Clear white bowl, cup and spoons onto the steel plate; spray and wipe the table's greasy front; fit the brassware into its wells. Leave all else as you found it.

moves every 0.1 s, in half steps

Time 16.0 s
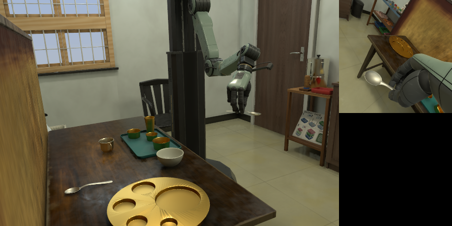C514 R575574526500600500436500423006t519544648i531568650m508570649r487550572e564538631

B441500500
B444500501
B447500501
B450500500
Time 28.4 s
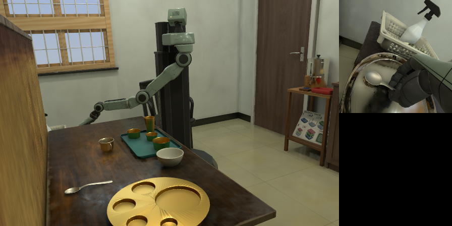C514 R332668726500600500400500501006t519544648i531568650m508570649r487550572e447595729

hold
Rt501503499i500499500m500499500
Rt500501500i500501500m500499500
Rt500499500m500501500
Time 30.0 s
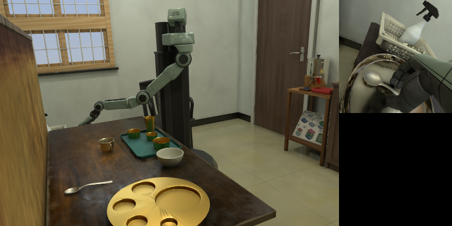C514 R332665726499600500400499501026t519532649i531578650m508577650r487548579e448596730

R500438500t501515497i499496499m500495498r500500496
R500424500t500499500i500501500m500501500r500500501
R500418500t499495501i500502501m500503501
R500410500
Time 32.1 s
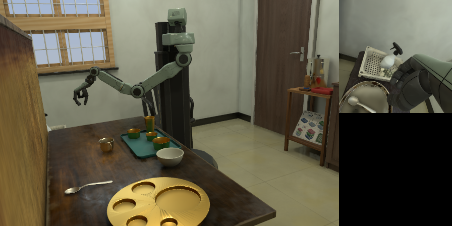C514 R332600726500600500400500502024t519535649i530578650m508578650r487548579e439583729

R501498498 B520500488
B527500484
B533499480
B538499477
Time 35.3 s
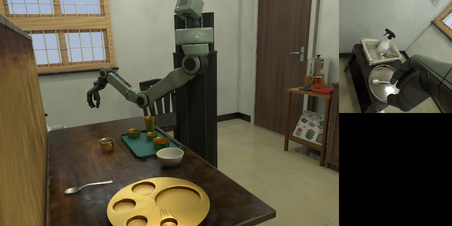C514 R365599696500600501414500551024t519535649i530578650m508578650r487548579e460583647

R499446493500498500500
R499434482500496500500
R496444455500488500500
R491464426500480500500
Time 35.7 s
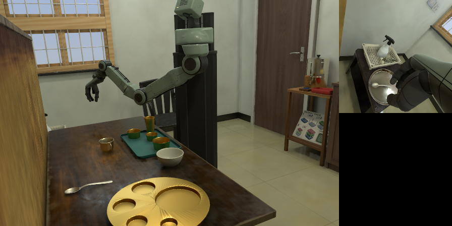C514 R365587691499600501411499546024t519535649i530578650m508578650r487548579e457578647

R487482405499476499500
R489490398499472499500
R492492395500472500500
R493494397500472500500
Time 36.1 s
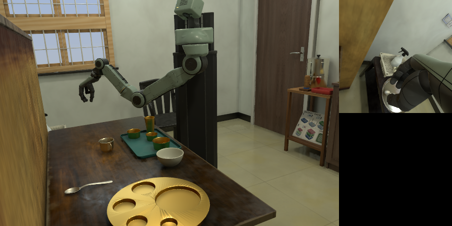C514 R363583669499600501404499528024t519535649i530578650m508578650r487548579e454581639

R496496394499470499500
R497494395499472499500
R500494395499472499500
R503494395499470499500
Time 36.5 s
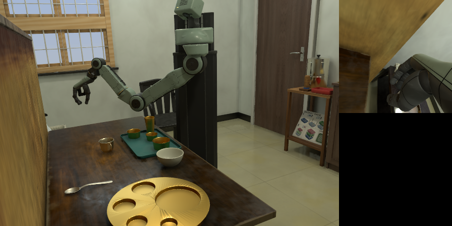C514 R362582645499600501400499506024t519535649i530578650m508578650r487548579e453584629

R506494395499470499500
R508492396499470499500
R510492394497470500500
R511492396497470500500
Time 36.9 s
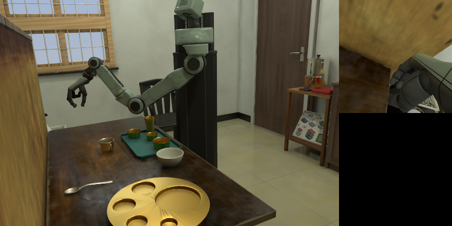C514 R364581622499600501402499483024t519535649i530578650m508578650r487548579e452585620

R513494397499470499500
R516494397499468499500
R517494396499468499500
R518492397499468499500
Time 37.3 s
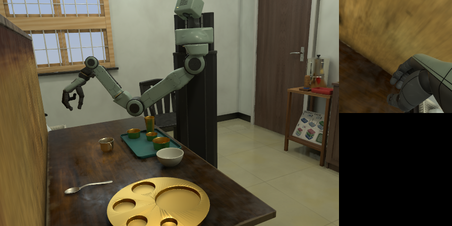C514 R367579598500600501409500459024t519535649i530578650m508578650r487548579e451586610

R521492397499468501500
R523492399499468501500
R524492397499468499500
R524492397499468499500
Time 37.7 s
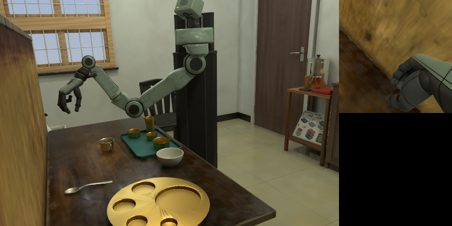C514 R372578575499600501421500438024t519535649i530578650m508578650r487548579e450585600

R525492399499468499500
R527492400499468499500
R528492399500468500500
R528494399499468501500
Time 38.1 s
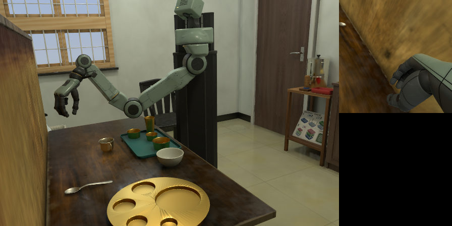C514 R378576553500600501439501420024t519535649i530578650m508578650r487548579e449582589

R530492400497468500500
R532492400499468499500
R534492402499468499500
R534492402497470500500
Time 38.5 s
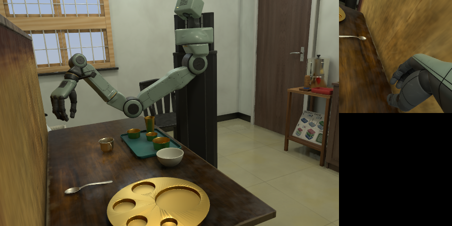C514 R385575530500600500461500408024t519535649i530578650m508578650r487548579e450578578

R535492403499470501500
R539494402500468500500
R539492402500470500500
R541494403497470500500
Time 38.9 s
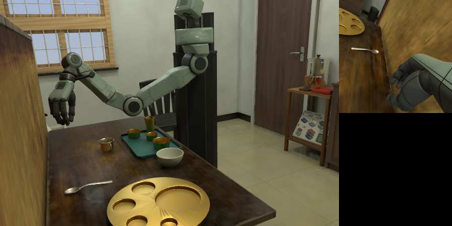C514 R394573508500600501484501401024t519535649i530578650m508578650r487548579e451573565

R544492406497470500500
R545492408500470500500
R548492405500470500500
R549494407497472500500
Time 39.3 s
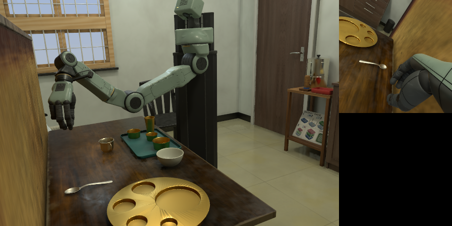C514 R404572487500600501508501400024t519535649i530578650m508578650r487548579e454565553

R552494409497472500500
R555492412499472501500
R558492412499472501500
R559498414497472500500
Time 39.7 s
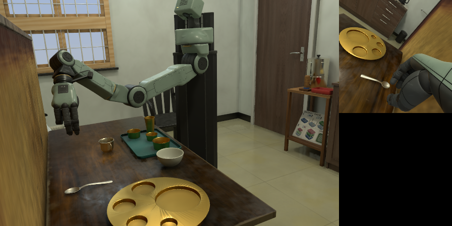C514 R416570467500600501530501405024t519535649i530578650m508578650r487548579e459556541

R556518419497474500500
R550540428499478501500
R535568447500484500500
R519590471500490500500
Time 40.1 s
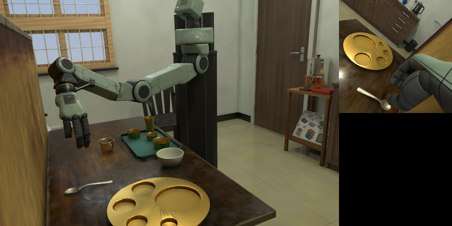C514 R427579451500600501546501411024t519535649i530578650m508578650r487548579e465550533

R506592489497496500500
R500582497
R499560501
R500538503
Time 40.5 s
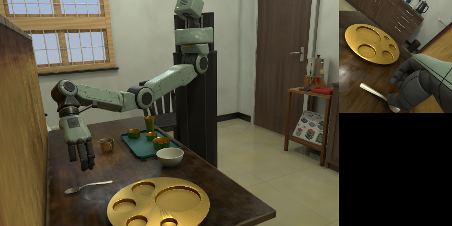C514 R428596449500600500548500412024t519535649i530578650m508578650r487548579e467558534

R499520501
hold
hold
hold
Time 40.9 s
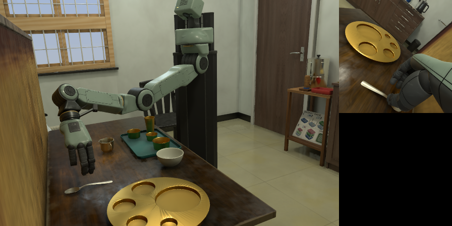C514 R428599450500600500548500412024t519535649i530578650m508578650r487548579e467560534

R504512502
R507526502500502500500
R507538502500504500500
R507542502500504500500
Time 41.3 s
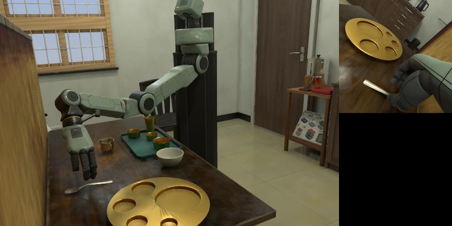C514 R429605450500600500546500411024t519535649i530578650m508578650r487548579e469564535

R507542502
R504534502
R501528501
R500522500
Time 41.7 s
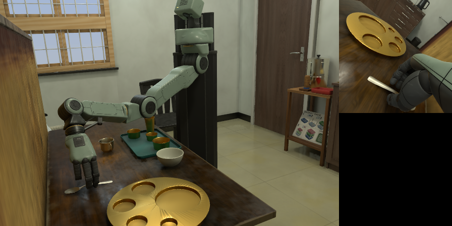C514 R430613450500600500545500411024t519535649i530578650m508578650r487548579e470569536

R500514500
hold
hold
Rt500504500i500496500m500497500
Rt500506500i500495500m500496500
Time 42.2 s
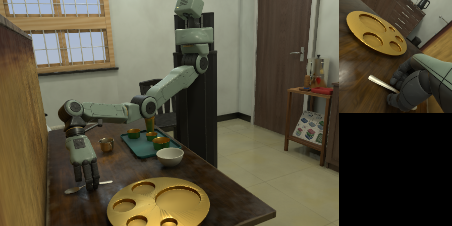C514 R430614450500600500545500411023t520535649i530577650m508577650r487548579e470569536

Ri500494500m500495500
Rt500505500i500494500m500495500
Rt500505500i500494500m500495500
Rt500505500m500495500
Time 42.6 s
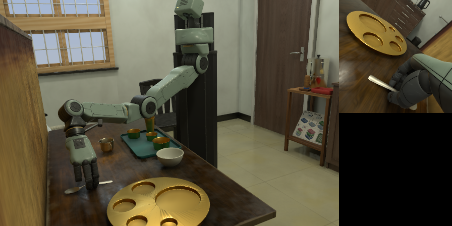C514 R430614450500600500545500411010t520541649i531570650m508571650r487548579e470569536

Rt500503499i500498499m500499500
Rt500506498i500497499m500498499r500500497
Rr500500496
Ri500497499
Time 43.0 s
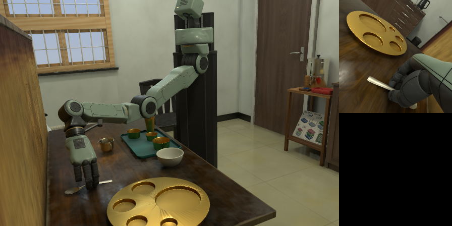C514 R430614450500600500545500411006t519543649i531568650m508569649r487548577e470569536

Rr500500497
Ri499497499r500500497
Rt501505499r500501497
hold
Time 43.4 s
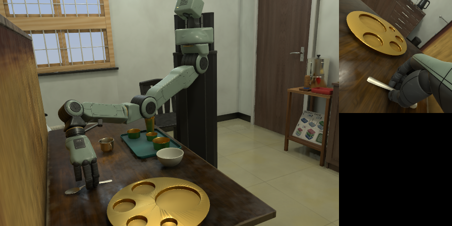C514 R430614450500600500545500411006t519543649i531568650m508569649r487549573e470569536

hold
R500490500r500501499
R500480500
R500470500
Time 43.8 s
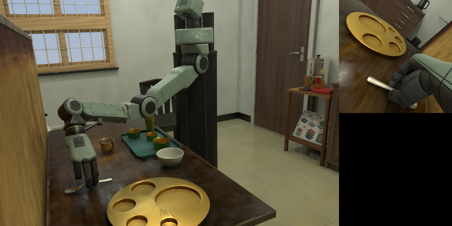C514 R430612450500600500545500411006t520544649i531568650m508569649r487550572e470569536

R500462500
R500446500
R500432500
R500430500
